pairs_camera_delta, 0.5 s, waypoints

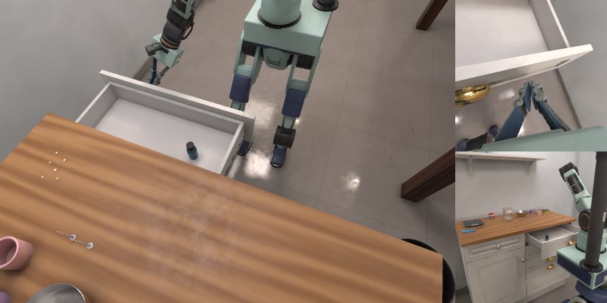R -285 -254 965, -51 57 64, -81 -57 -13, 3. Camera 1514, -4 -50 -87

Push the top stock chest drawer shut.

position x=-22 y=+49 z=-19 rotation rx=-2.4 ry=+0.0 rz=-0.7 grip=+3
